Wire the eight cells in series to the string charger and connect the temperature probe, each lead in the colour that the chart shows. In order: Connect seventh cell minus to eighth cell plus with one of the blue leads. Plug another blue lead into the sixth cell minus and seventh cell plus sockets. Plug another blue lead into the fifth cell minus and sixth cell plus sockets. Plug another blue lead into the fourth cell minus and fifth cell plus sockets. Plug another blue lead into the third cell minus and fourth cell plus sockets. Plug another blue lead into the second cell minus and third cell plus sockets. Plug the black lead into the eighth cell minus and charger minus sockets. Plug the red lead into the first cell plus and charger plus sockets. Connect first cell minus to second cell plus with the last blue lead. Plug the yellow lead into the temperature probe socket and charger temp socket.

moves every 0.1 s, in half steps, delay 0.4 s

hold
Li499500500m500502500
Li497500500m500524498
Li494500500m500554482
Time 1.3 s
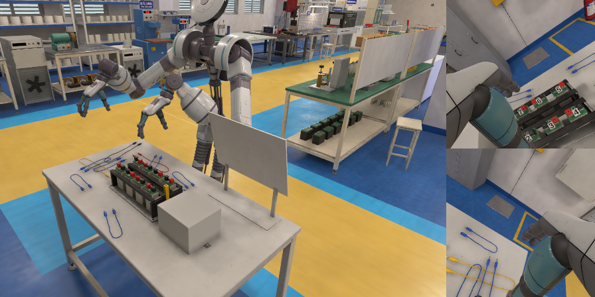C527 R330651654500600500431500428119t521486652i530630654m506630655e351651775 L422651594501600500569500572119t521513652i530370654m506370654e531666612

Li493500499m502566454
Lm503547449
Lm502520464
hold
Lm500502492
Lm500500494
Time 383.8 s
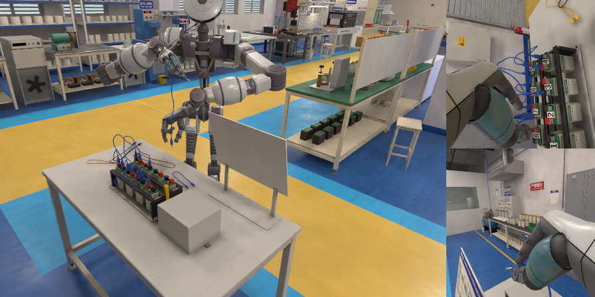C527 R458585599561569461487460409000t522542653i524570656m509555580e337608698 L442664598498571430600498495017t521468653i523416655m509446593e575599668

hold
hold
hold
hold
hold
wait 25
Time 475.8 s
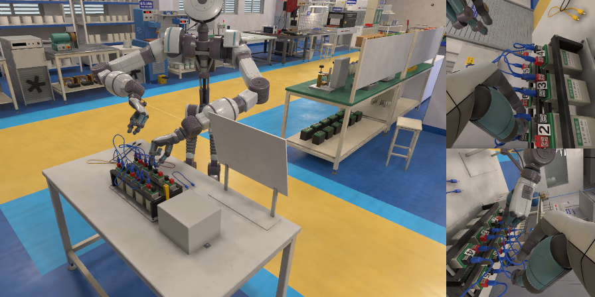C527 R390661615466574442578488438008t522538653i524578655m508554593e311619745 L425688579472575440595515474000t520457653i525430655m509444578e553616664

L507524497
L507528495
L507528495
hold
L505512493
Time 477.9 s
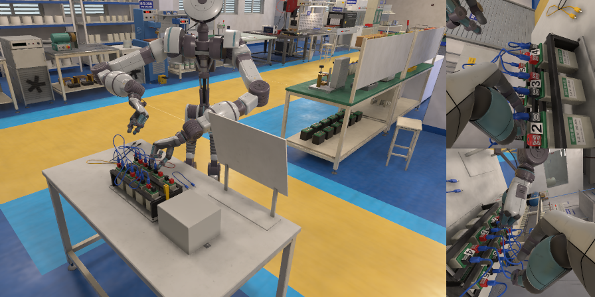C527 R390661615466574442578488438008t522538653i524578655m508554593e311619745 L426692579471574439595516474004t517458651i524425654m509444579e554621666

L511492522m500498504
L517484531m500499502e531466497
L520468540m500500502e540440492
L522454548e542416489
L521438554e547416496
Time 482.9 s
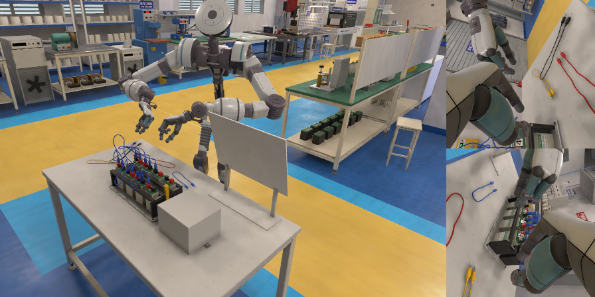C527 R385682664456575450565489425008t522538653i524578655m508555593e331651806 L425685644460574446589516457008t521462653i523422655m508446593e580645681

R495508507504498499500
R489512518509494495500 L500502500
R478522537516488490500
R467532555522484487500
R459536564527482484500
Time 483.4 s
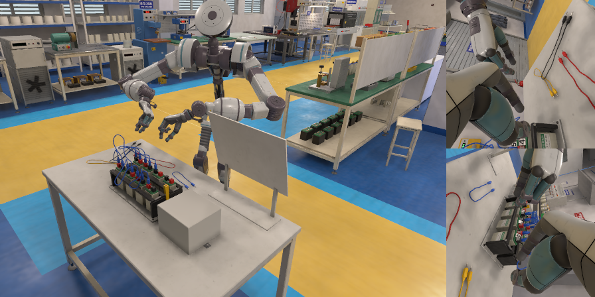C527 R385680664456574450565488425008t522538653i524578655m508555593e331652806 L424683644460573445589516457008t521462653i523422655m508446593e580646681

R457538566529480483500
R457538566530480481500
R456540568532480481500
R456540568532480481500
R457540566532478481500
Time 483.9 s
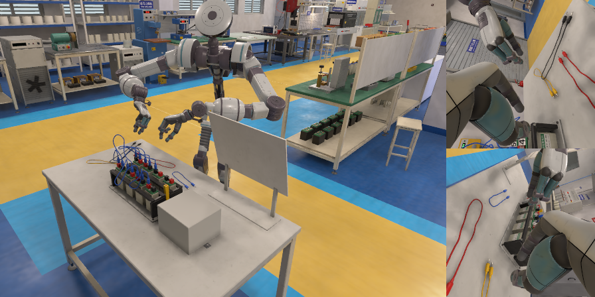C527 R379687674467584457572494431009t521537653i524579655m508555593e324637814 L424683644460573445589516457008t521462653i523422655m508446593e580646681

R459540566530478481500
R459542564530480481500
R462546559529482485500
R468552549525484486500
R480560533518490491500
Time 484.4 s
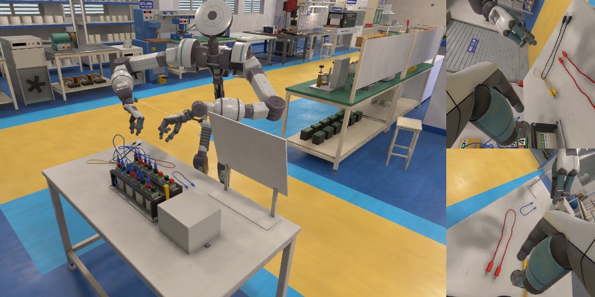C527 R370696691485596475582498443009t521537653i524579655m508555593e321622822 L424684644460573445589516457008t521462653i523422655m508446593e580646681

R491562519511494496500
R497550506
R500534502
R500516500
hold
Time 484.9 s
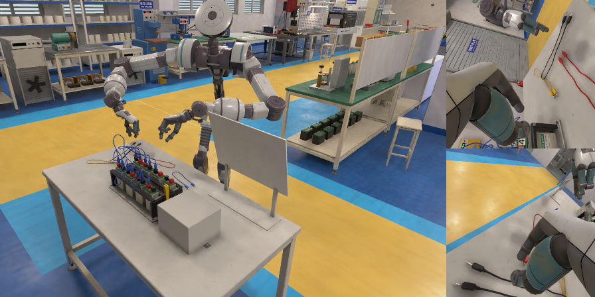C527 R360710707502600496590497457009t521537653i524579655m508555593e321624823 L424684644460573445589516457008t521462653i523422655m508446593e580646681

R500500500
hold
hold
hold
hold
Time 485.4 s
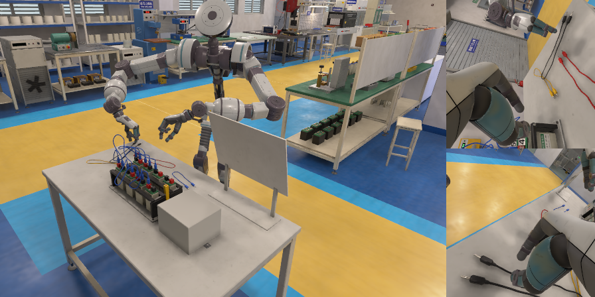C527 R360718708502600499591497458009t521537653i524579655m508555593e322629821 L424684644460573445589516457008t521462653i523422655m508446593e580646681

R500496500
R500494500
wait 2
R500500502
R505504509
R509510518500498500500
R517518531500496500500
R523524542500496500500
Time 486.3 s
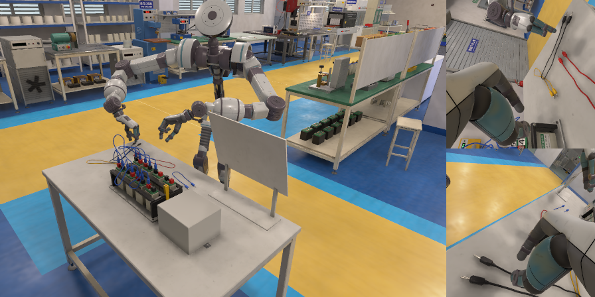C527 R360717708502600499591497458009t521537653i524579655m508555593e322628821 L424684644460573445589516457008t521462653i523422655m508446593e580646681

R523528542
R519528534500498500500
R511524520
R505522509
R502522502
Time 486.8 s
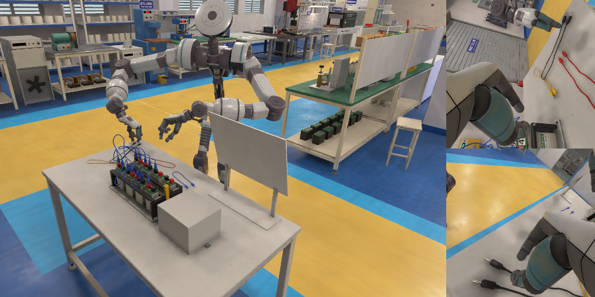C527 R363720714502600499591497460009t521537653i524579655m508555593e322626825 L424684644460573445589516457008t521462653i523422655m508446593e580646681

R502520502
R500514500
R500510500
hold
hold
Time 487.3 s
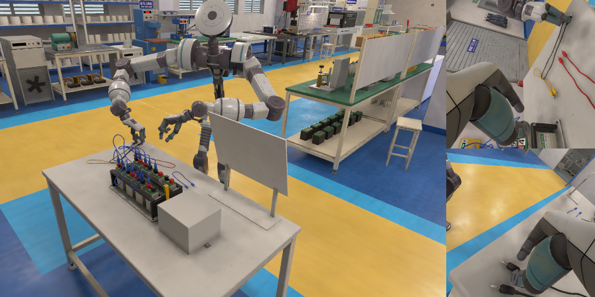C527 R366727719502600499592497460009t521537653i524579655m508555593e322626826 L424684644460573445589516457008t521462653i523422655m508446593e580646681

hold
hold
R502506500
R502508500t500500501i500499500
Rt500504500i500496500
hold
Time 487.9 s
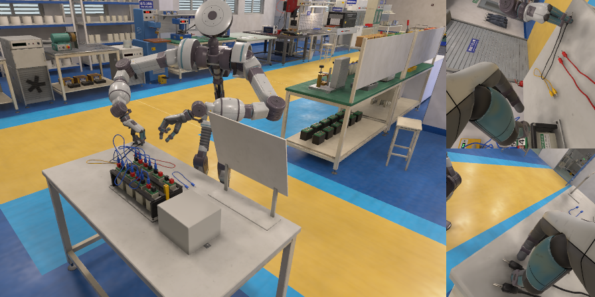C527 R366728719502600499592498460009t522537653i524579655m508555593e322627826 L425684644460573445589516457008t521462653i523422655m508446593e580646681

Rt500505500i500496500
Rt500505500i500496500
Rt500506500i500496500
Rt500507499i501496500
R502510498t500508499i501495500
Rt500508499i501495500
Rt500506498i500497499m500500499
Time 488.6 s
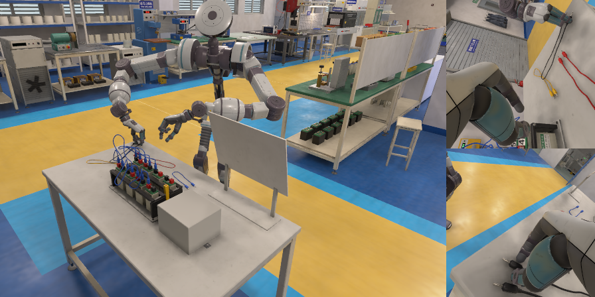C527 R366728719501600499592498460005t521539654i524574655m508555593e322627826 L424684644460573445589516457008t521462653i523422655m508446593e580646681

Rt501510497i501493497m500500496
Rt501515495i502489495
Ri502489496m500500496
Rt501515495i502489496m500500496
Rt501515496m500500496
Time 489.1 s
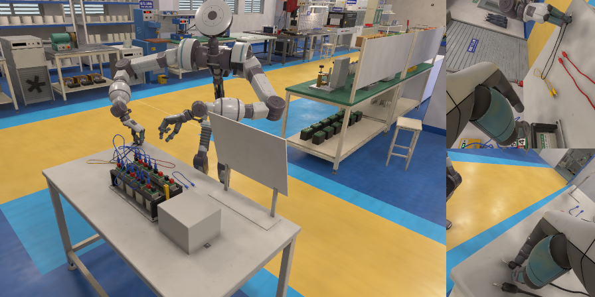C527 R366728719501600499592499460001t522541654i525570656m508555593e322627826 L425684644460573445589516457008t521462653i523422655m508446593e580646681

Rm500500496
Rm500500496
Lt500503500i499497500
R502504500m500500496 L498500502t500506500i499494500
R502500500 L497498506498502500500
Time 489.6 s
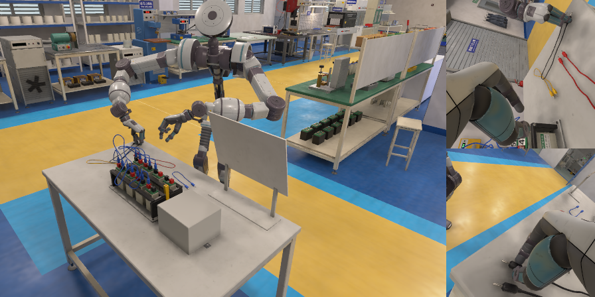C527 R366728719501600499592498460000t521543653i525570655m508555587e322627826 L425684644460573445589516457008t521462653i523422655m508446593e580646681

R502488498t502514496i501488496m500501497 L496494513496504499500
R502474498 L494492521494506501500
R502452498 L494492525494506501500
R503432496 L496492526494506501500
R503412494496498497500 L493490527494506501500
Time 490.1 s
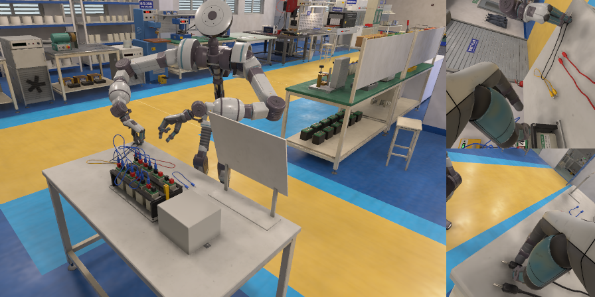C527 R366728719502600499592498460000t521543653i525570655m508555580e322627826 L424683645460573445589516456015t521467653i523417655m508446593e580646681

R505400495494496497500 L494492525494506501500
R505392495491496494500 L494492525494508501500
R505392495487496494500 L493490527494508501500
R503392494485494493500 L493490527494506499500
R503392492485494493500 L493492527494506499500
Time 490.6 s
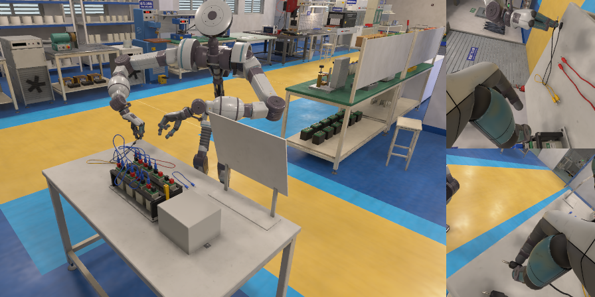C527 R367714718502600498592497461000t521543653i524570655m508556579e321619828 L423681651456570443586514451017t521468653i523416655m508446593e580647681

R505392493485494493500 L494490525494506501500
R505392493485494493500 L494492525494508501500
R503392492485494493500e507444521 L494490525494508501500
R503390492485494493500e508454524 L494490525494506501500
R503392494483494493500e510458524 L494490525494506501500
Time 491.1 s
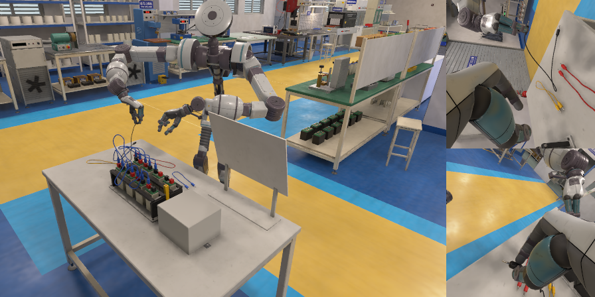C527 R368685716507599486593489466000t521543653i524570655m508556579e320601834 L421678658453566442583511445017t521468653i523416655m508446593e580647681

R505398497485494491500 L493498529496508499500
R501390492485494493500 L492484525494508501500
R503394492485494493500 L494492525494506501500
R505394493485494493500t503513496 L494492525494506501500
R503392492485496493500 L491490527494508501500
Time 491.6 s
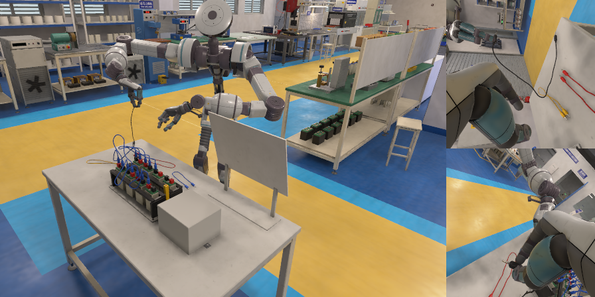C527 R369659714512596474594481472000t521543653i524570655m508556579e322586840 L419676664449563441580509440017t521468653i523416655m508446593e579647681

R503392492485494493500 L491490527494508501500
R503394492485494493500 L493492527494506501500
R503394492485494493500 L494490525494506501500
R504394490485494493500 L494490525494506501500
R507398483483494493500 L492492523494506501500
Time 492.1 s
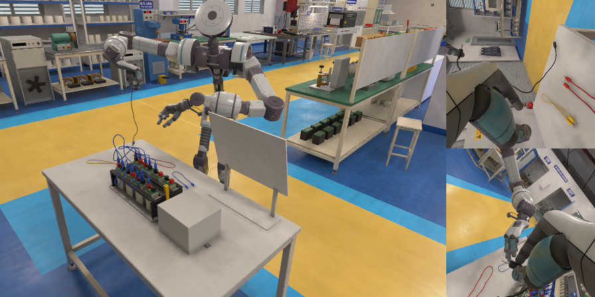C527 R371628712519590461594472481000t521543653i524570655m508556579e324580845 L417672671444559441575505434017t521468653i523416655m508446593e578647680

R512406476485494493500 L492494521494506499500
R518424462487496494500 L490496513496506499500
R524442451487496494500 L489500502
R530454444487496494500 L487504494500502500500
R535450437487496494500 L486506488
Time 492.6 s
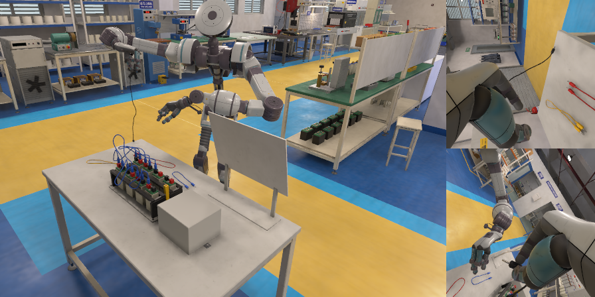C527 R373599709526583450593465490000t521543653i524570655m508556579e323583843 L415670678440554441571502430017t521468653i523416655m508446593e576647680

R542444432485496495500 L482506485
R545442426485496495500 L483508483
R545440424485494495500 L481508481
R543442426485494493500 L483508481
R539448436485496493500 L485508483
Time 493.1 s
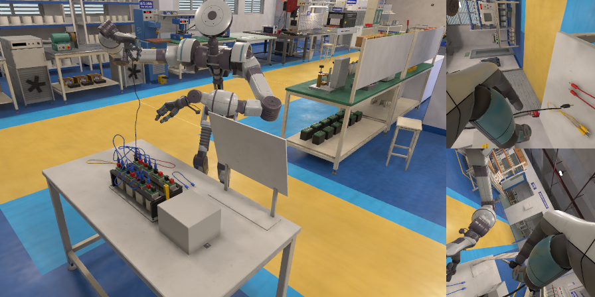C527 R379582697532575442592460498000t521543653i524570655m508556579e318607818 L411670679439553442569500428017t521468653i523416655m508446593e574646679

R528464454488498496500 L487506490
R517476472492500499500 L491504494
R508488489494500499500
hold
hold
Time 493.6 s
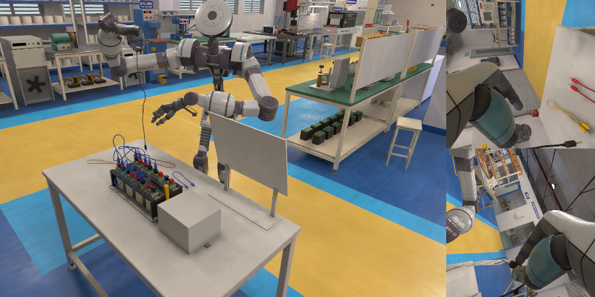C527 R391567677538566435589456508000t521543653i524570655m508556579e322616785 L407672674439554442569500428017t521468653i523416655m508446593e569646677

hold
hold
hold
L500498500
L500494500
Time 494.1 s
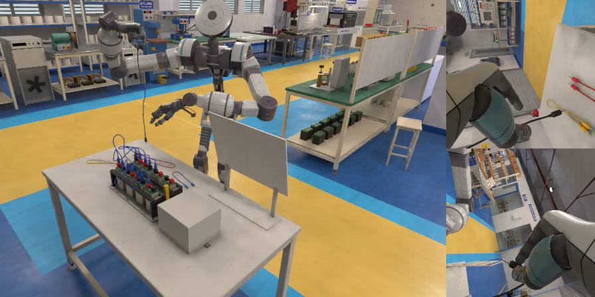C527 R394563674539563433589456510000t521543653i524570655m508556579e324617779 L406672673439553442569500428017t521468653i523416655m508446593e568646677

L500494498
hold
hold
hold
hold
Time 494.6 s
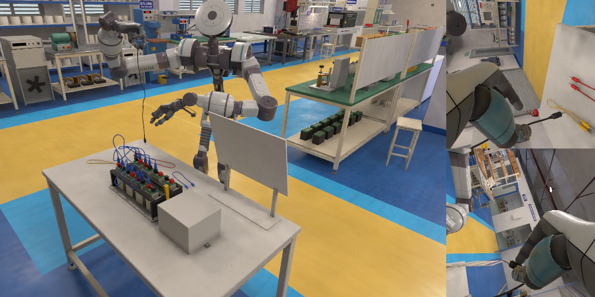C527 R394563674539563433589456510000t521543653i524570655m508556579e324617779 L406672673439553442569500428017t521468653i523416655m508446593e568645677

hold
hold
hold
hold
hold
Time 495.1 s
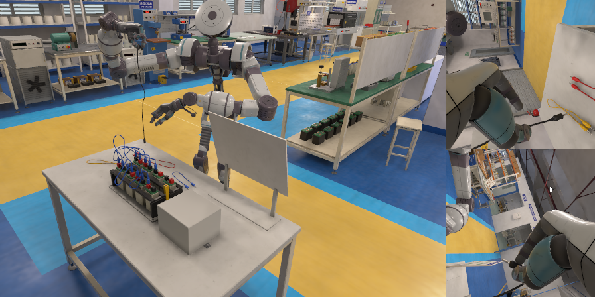C527 R394563674539563433589456510000t521543653i524570655m508556579e324617779 L406672673439553442569500428017t521468653i523416655m508446593e568645677

hold
hold
Rt503512496i502486495
hold
hold
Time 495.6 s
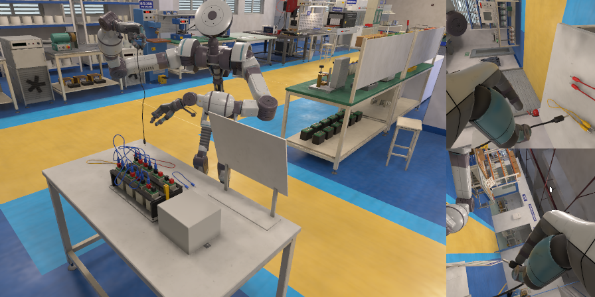C527 R394563674539563433589456510000t521543653i524570655m508556579e324617779 L406672673439553442569500428017t521468653i523416655m508446593e568645677

hold
hold
hold
hold
hold
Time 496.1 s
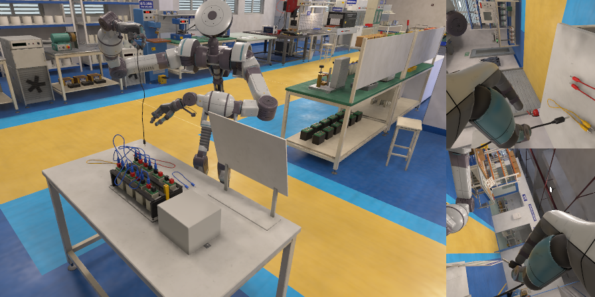C527 R394563674539563433589456510000t522543653i524570655m508556579e324617779 L406672673439553442569500428017t521468653i523416655m508446593e568645677

hold
hold
hold
hold
hold
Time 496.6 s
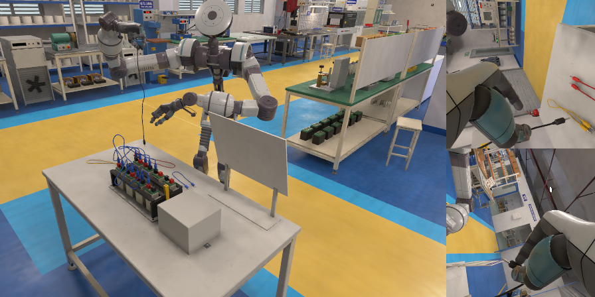C527 R394563674539563433589456510000t522543653i524570655m508556579e324617779 L406672673439553442569500428017t521468653i523416655m508446593e568645676

hold
hold
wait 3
L494512497500496500500
L487528494500492500500
L474552488500486498500
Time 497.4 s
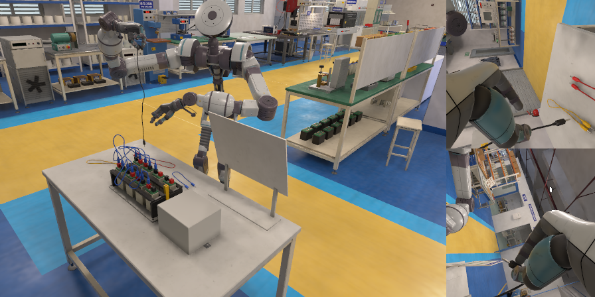C527 R394563674539563433589456510000t522543653i524570655m508556579e324617779 L406672673439553442569500428017t521468653i523416655m508446593e568645677

L464566482502482498500
L461576481502480498500
L461572479502480498500
L467558478500484498500
L474538475500490500500
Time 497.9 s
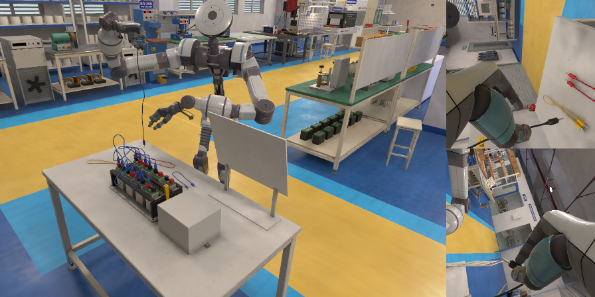C527 R394563674539563433589456510000t522543653i524570655m508556579e324617779 L402679671443554438574500433017t521468653i523416655m508446593e565651679

Rt501513497 L478526472
L480520472
L485514479
L490508486
L495502493
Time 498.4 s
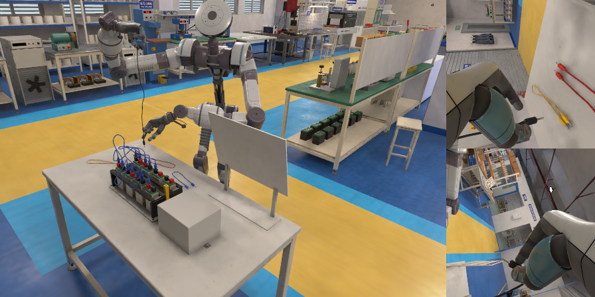C527 R394563674539563433589456510000t522543653i524570655m508556579e324617779 L394694664452556432582500443017t521468653i523416655m508446593e554666686

hold
hold
hold
hold
hold
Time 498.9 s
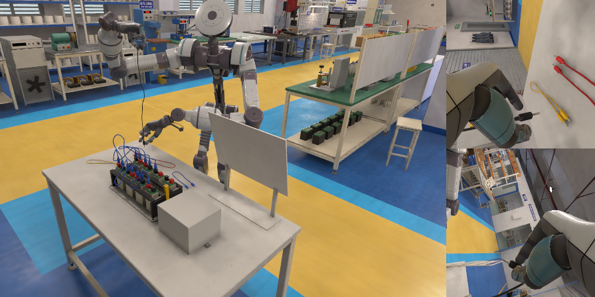C527 R394563674539563433589456510000t522543654i524570655m508556579e324617779 L391697660452556432582500443017t521468653i523416655m508446593e550666685

hold
hold
hold
hold
hold
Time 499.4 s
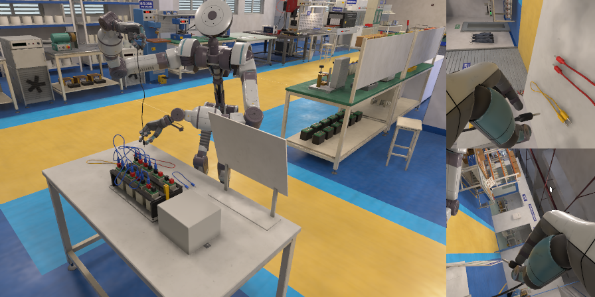C527 R394564674539563433589456510000t522543654i524570655m508556579e324617779 L391697660452556432582500443017t521468653i523416655m508446593e550666685

hold
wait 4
L500502498t500498500i500501500
L503504496
Lt501494499i501505499m500500498
Lt500498500i500502500m500499500
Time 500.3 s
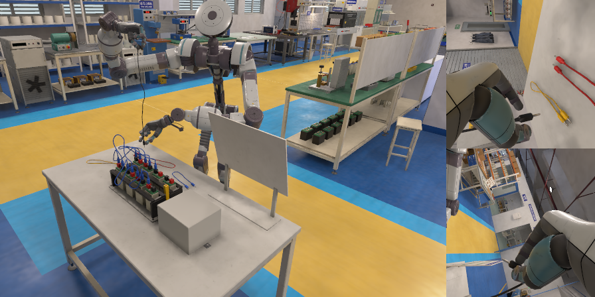C527 R394563674539563433589456510000t522543654i524570655m508556579e324617779 L391697660452556432582500443017t521468653i523416655m508446593e550666685

Lt500497501i500503501m500500501
Li500502501m500500501
Lt500497500i501505500
Lt500495500i501507500
Lt500495500
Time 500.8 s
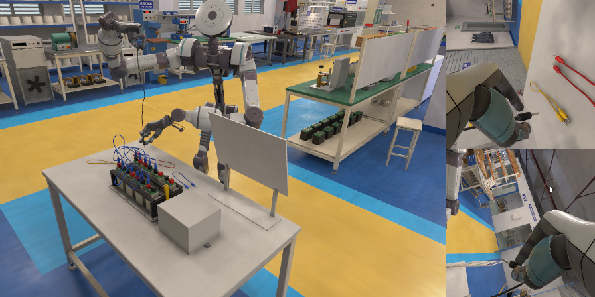C527 R394563674539563433589456510000t522543654i524570655m508556579e324617779 L391697660452556432582500443011t522464653i523419654m509445592e551666685

Lt500496500i501506500
Lt500495500i501506500
Lt500495500i501506500
Lt500496498i500505498m500500499
Lt501491497i501509496m500500496
